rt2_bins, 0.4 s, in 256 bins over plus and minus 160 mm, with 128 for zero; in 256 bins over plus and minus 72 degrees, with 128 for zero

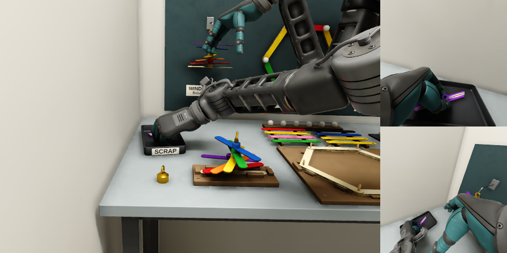R 465 -158 268, 29 26 -92, 67 -74 0, 96, tips 15 -12 123, 21 106 124, 4 106 125, -13 107 122. L 626 -126 18, 31 -59 -74, -88 -47 1, 5, tips 15 -34 124, 15 -62 125, 7 -45 63, -10 -43 56. Camera 571 639 300, -3 -95 -31, -100 2 3

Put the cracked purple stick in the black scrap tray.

0 128 128 128 128 128 128 0 128 128 128 128 128 128 128 128 128 128 128 128 128 128 127 128 128 128 209 128 139 129 128 118 129 128 130 130 128 129 131
